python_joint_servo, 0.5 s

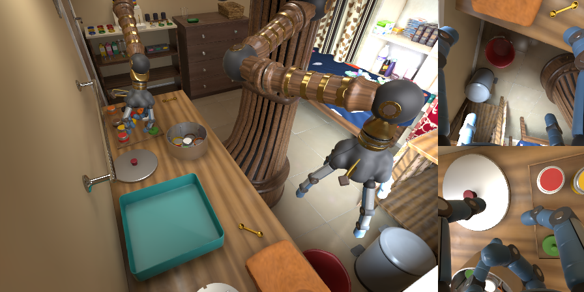R joints 41 94 -123 108 63 -46 -119, 703 -169 118, 31 11 -94, -89 -31 -33, 19, tips 0 -64 179, 35 0 179, 0 -26 113, -35 0 179. L joints -2 77 81 95 -77 -100 44, 557 675 283, 0 0 -100, 70 -71 0, 195, tips 0 110 179, 110 0 179, 0 -110 179, -110 0 179. Torso joints 388. Base. Camera 1066 709 798, -53 -52 -67, -71 71 1
right.servo_j([0.711, 1.638, -2.144, 1.882, 1.097, -0.804, -2.072])
right.gripper.move(0.019)
right.move_thumb(0.000, -0.064, 0.179)
right.move_index(0.035, 0.000, 0.179)
right.move_middle(0.000, -0.026, 0.113)
right.move_ring(-0.035, 0.000, 0.179)
left.servo_j([-0.038, 1.336, 1.416, 1.663, -1.348, -1.741, 0.764])
left.gripper.move(0.195)
left.move_thumb(0.000, 0.110, 0.179)
left.move_index(0.110, 0.000, 0.179)
left.move_middle(0.000, -0.110, 0.179)
left.move_ring(-0.110, 0.000, 0.179)
torso.move(0.388)
base.move(0.000, 0.000, 0.000)

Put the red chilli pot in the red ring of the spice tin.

right.servo_j([0.763, 1.625, -2.175, 1.725, 1.183, -0.746, -2.138])
left.servo_j([-0.037, 1.345, 1.408, 1.665, -1.357, -1.749, 0.761])
torso.move(0.380)
